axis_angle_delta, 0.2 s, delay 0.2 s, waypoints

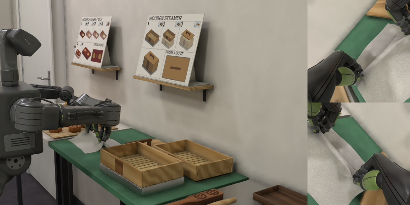R 455 183 50, 1 0 -100, 95 30 1, 0, tips 14 40 125, 20 50 125, 4 50 126, -12 47 122, -28 49 110. L 460 360 50, 0 0 -100, -98 22 0, 0, tips 15 -44 125, 20 -57 125, 4 -51 127, -13 -47 122, -28 -49 109. Base. Camera -255 -1574 597, 49 85 -19, 87 -50 0

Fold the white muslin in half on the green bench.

right position: -2.2 0.1 3.0; thumb: 0.3 2.1 -0.8; index: -0.1 -1.1 -0.4; middle: 0.0 -0.7 -0.3; ring: 0.0 0.0 0.0; little: 0.0 0.0 0.0
left position: -2.2 0.1 3.0; rotation: 0.24 0.97 -0.02 0.6; thumb: 0.1 -1.9 -0.8; index: 0.0 0.9 -0.3; middle: 0.1 0.9 -0.4; ring: 0.0 0.0 0.0; little: 0.0 0.0 0.0
base: 0.0 0.0 0.0
